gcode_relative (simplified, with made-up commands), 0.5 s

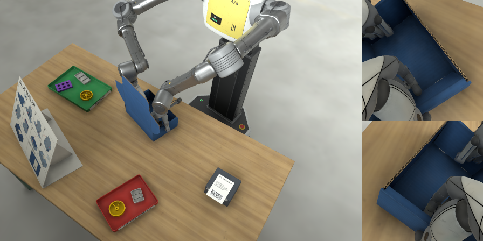R 575 -179 820, -4 -32 -95, 13 94 -32, 2, tips 17 34 121, 20 57 123, 7 48 67, -11 47 60. L 613 46 838, 6 43 -90, 14 89 43, 17, tips 16 -30 122, 17 -79 123, 7 -47 78, -11 -44 70. Base. Camera 1223 614 2052, -47 -36 -81, -65 76 4

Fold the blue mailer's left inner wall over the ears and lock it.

T1 G91 G1 X0.0 Y0.0 Z0.0 A0.0 B0.0 C0.0 S0.0
T2 G91 G1 X-0.5 Y-0.7 Z-5.3 A-3.4 B0.8 C0.1 S0.0
T2 M100 (thumb) 1.3 -6.4 -2.0
T2 M100 (index) 1.0 3.9 -0.5
T2 M100 (middle) 0.0 -0.1 -3.4
T2 M100 (ring) 0.0 -0.6 -1.7
